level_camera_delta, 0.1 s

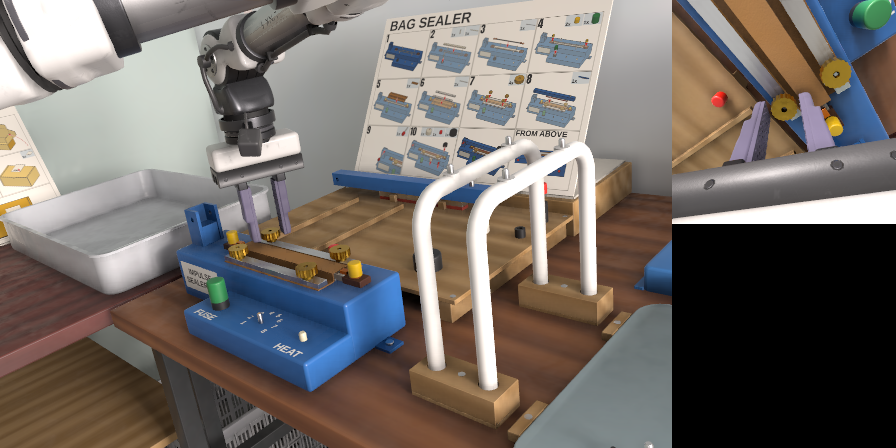R -130 265 771, 0 100 0, -93 0 -37, 31. Base. Camera 328, -5 33 94, 99 15 0

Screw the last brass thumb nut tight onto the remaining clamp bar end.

R500500500500500500483 B500500500
